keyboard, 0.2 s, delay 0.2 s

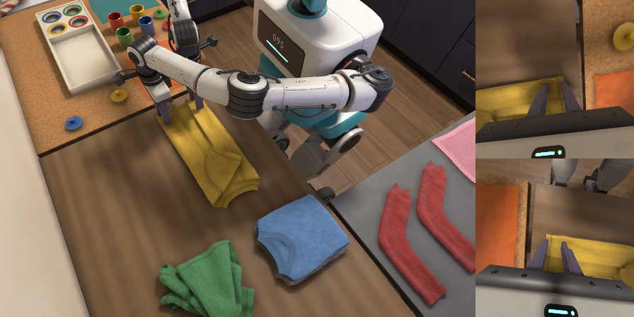R -140 791 694, 0 100 0, 52 0 -85, 33. L -238 791 632, -1 100 0, -53 0 85, 33. Base. Camera 808, -1 86 52, 100 1 0

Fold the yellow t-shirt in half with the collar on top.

R> d1 s2 x7 L> s1 x10
